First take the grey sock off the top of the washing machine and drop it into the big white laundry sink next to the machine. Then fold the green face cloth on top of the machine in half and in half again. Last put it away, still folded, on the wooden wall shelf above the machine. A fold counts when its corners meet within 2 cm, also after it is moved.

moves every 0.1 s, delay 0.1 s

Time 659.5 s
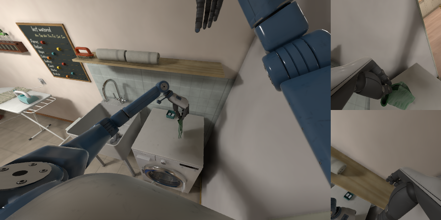C542 R539515417500600500534500594136t521484675i530648677m506649678r482650673l460647646e582526320 L528654401513599497404514525000t523444678i531424680m505429679r482430673l461427655e414624344

L490499501
L482500504
L485504504
L498508500
L517512495
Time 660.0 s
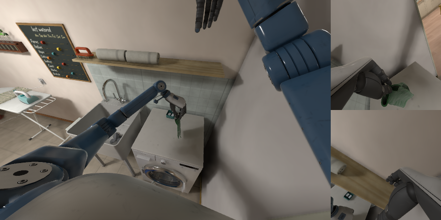C542 R539515417500600500534500594136t521484675i530648677m506649678r482650673l460647646e582526320 L523655402514599497404514525000t523444678i531424680m505429679r482430673l461427655e410624343

L531513491500500501500
L539515487
L537514488
L534515489
L531515490
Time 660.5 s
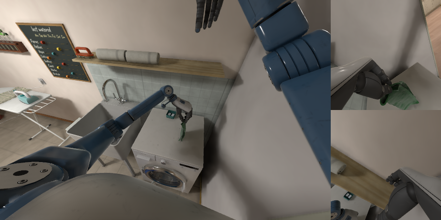C542 R540515417500600500534500594136t521484675i530648677m506649678r482650673l460647646e582526320 L535662399513599496404513525000t523444678i531424680m505429679r482430673l461427655e420627344

L527516490
L525517491
L524517492
L524518492
L523518492
